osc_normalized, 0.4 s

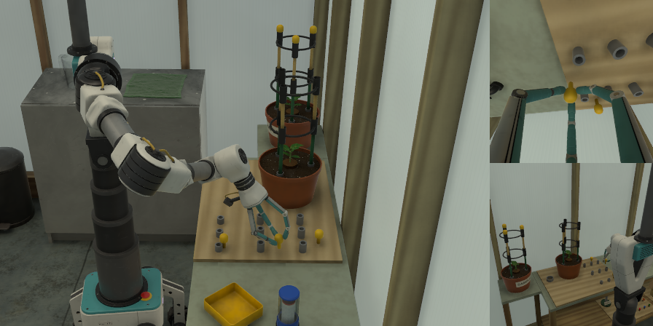R 528 -360 882, 46 -15 -88, 68 69 24, 23, tips 0 -19 199, 14 8 199, -16 10 199. Base. Camera 255 -1845 2074, 10 85 -52, 99 -11 0

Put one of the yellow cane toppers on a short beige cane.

[0.050, 0.229, 0.527, -0.004, -0.002, 0.156, 0.91, 0.000, 0.000, 0.000, 0.000, 0.000, 0.000, 0.000, 0.000, 0.000, 0.000, 0.000, 0.000]
